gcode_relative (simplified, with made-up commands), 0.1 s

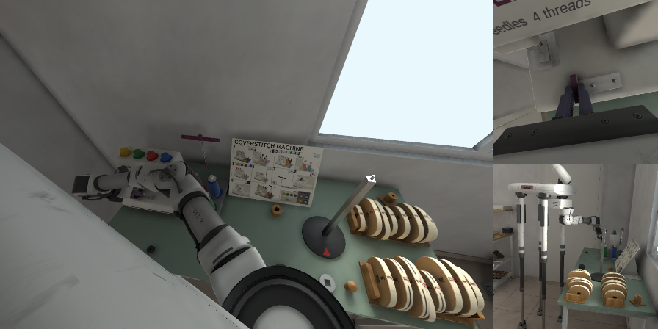R 378 693 847, 45 16 -88, 31 -95 -1, 11. Base. Head 29 46. Camera 241 38 1480, 61 33 -72, 48 -88 0

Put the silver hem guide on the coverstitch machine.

G91 G1 X0.5 Y-0.8 Z-0.1 A-0.1 B0.2 C-0.1 S23.0
